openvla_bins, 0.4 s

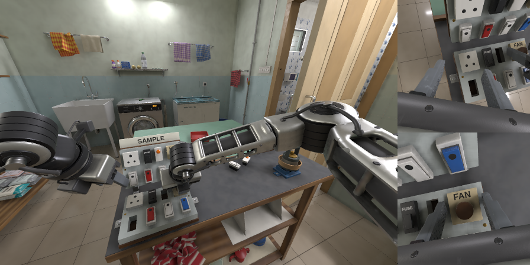R -69 188 466, -17 61 77, 94 -14 31, 56. L -229 130 350, 4 57 82, 100 3 -8, 59. Base. Camera 407, 0 -92 -39

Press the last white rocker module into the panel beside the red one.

139 102 121 128 138 132 141 128 128 128 128 128 128 136 128 128 128
